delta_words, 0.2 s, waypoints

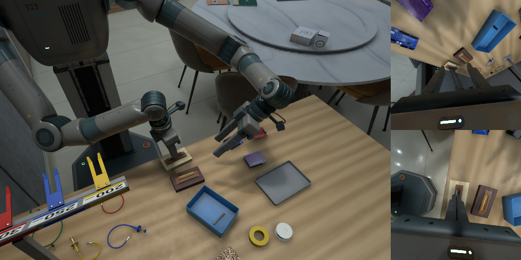R -83 760 585, 16 98 6, 51 -3 -86, 2. L 76 669 550, -61 79 -8, -12 -19 -97, 70. Camera 801, 0 73 68, 100 0 0

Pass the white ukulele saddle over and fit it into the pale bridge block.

R right 1 down 2 near 1 tipnear 1 tipleft 5 close 2 L right 0 tipaway 0
